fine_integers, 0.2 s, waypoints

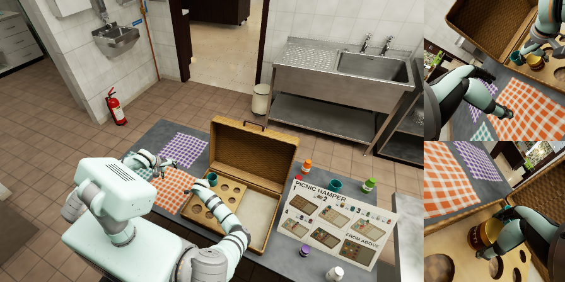R 479 31 873, 1 0 -100, 96 28 0, 67, tips 13 -1 104, 18 79 105, 3 79 105. L 419 191 1031, 0 -1 -100, -95 30 0, 72, tips 13 3 104, 18 -82 106, 4 -82 105. Base. Camera -109 -356 1944, 63 34 -70, 44 -90 -5
47941,3110,87331,18793,25085,12,6747,1285,-66,10419,1769,7948,10531,331,7934,10549,41922,19137,103087,18564,-25316,100,7233,1254,326,10440,1765,-8161,10575,382,-8173,10550,0,0,0

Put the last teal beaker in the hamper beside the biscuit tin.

48020,3103,88974,18793,25084,10,6724,1289,-115,10419,1770,7915,10491,332,7911,10549,41924,19142,103085,18568,-25321,88,7220,1236,324,10437,1762,-8211,10569,388,-8156,10550,1,-1,-1
